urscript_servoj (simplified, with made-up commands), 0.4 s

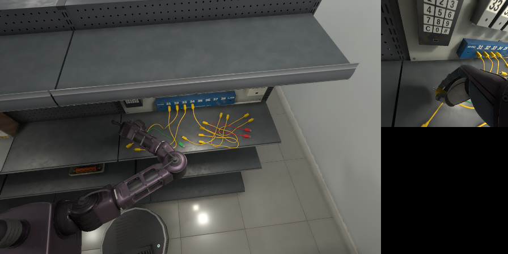R joints 60 79 -66 122 52 -72 105, 465 -307 1129, 17 36 -92, 66 -74 -17, 9, tips 13 27 105, 18 49 106, 3 49 106, -10 46 102, -23 43 92. Torso joints 837. Base. Camera -89 -457 2001, 48 -13 -87, -28 -96 -1
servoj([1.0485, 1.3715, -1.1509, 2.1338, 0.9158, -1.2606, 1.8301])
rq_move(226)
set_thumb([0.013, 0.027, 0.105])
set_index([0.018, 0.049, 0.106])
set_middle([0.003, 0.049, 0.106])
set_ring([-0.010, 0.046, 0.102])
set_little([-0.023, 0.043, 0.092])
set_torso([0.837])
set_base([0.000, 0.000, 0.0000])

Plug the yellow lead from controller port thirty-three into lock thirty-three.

servoj([1.0766, 1.4116, -1.0722, 2.0162, 1.3098, -1.2646, 1.9217])
rq_move(255)
set_thumb([0.014, 0.044, 0.099])
set_index([0.017, 0.038, 0.102])
set_middle([0.003, 0.044, 0.103])
set_ring([-0.011, 0.044, 0.102])
